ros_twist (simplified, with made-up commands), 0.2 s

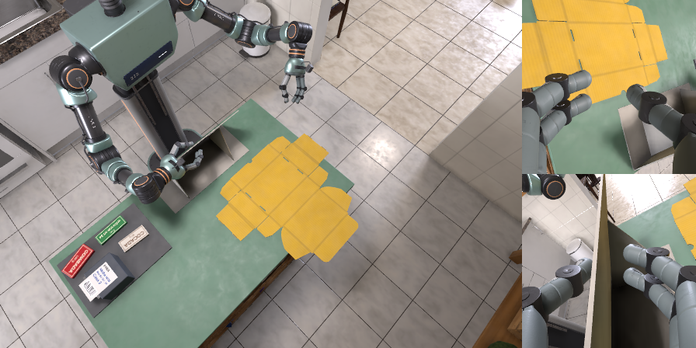R 449 -120 242, -13 94 -33, 87 -5 -50, 24, tips 0 -20 146, 12 20 147, -12 20 147. L 588 274 261, 39 -61 -69, -36 -79 50, 30, tips 0 24 146, 12 -23 147, -12 -23 147. Base. Camera 1003 -370 1251, -27 30 -91, 76 65 -1

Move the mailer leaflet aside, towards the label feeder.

right_twist: {linear: {x: 0.000, y: 0.000, z: 0.000}, angular: {x: 0.00, y: 0.00, z: 0.00}}
right_gripper: {position: 0.013}
right_thumb: {thumb_x: 0.000, thumb_y: 0.014, thumb_z: 0.000}
right_index: {index_x: 0.000, index_y: -0.013, index_z: 0.000}
right_middle: {middle_x: 0.000, middle_y: -0.013, middle_z: 0.000}
left_twist: {linear: {x: 0.000, y: 0.000, z: 0.000}, angular: {x: 0.00, y: 0.00, z: 0.00}}
left_gripper: {position: 0.030}
left_thumb: {thumb_x: 0.000, thumb_y: 0.000, thumb_z: 0.000}
left_index: {index_x: 0.000, index_y: 0.000, index_z: 0.000}
left_middle: {middle_x: 0.000, middle_y: 0.000, middle_z: 0.000}
cmd_vel: {linear: {x: 0.000, y: 0.000}, angular: {z: 0.00}}
